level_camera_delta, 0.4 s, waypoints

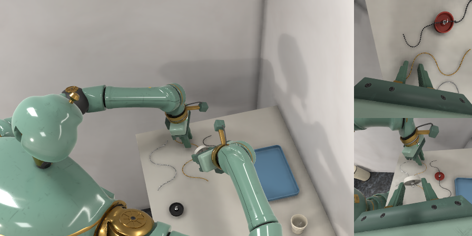R -7 1222 912, -40 69 60, 87 8 49, 44. L -56 1363 1077, 20 98 -2, -12 0 -99, 26. Camera 2184, -5 76 65, 100 7 0

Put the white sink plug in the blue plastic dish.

R500500500500500500491 L500513500
